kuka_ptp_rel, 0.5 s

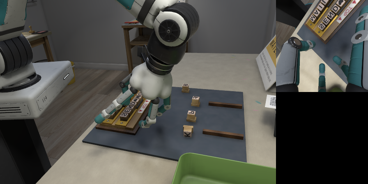R joints 22 29 98 5 80 8, 475 -140 106, -40 25 -88, 75 -46 -47, 62, tips 0 -39 147, 110 -36 132, 23 31 147, -23 32 147, -113 -37 129. Torso joints 534. Base. Camera 546 -632 408, -12 89 -45, 99 9 -10

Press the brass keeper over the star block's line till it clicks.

PTP_REL {A1 3.63, A2 1.30, A3 -1.67, A4 11.04, A5 -2.04, A6 18.95}
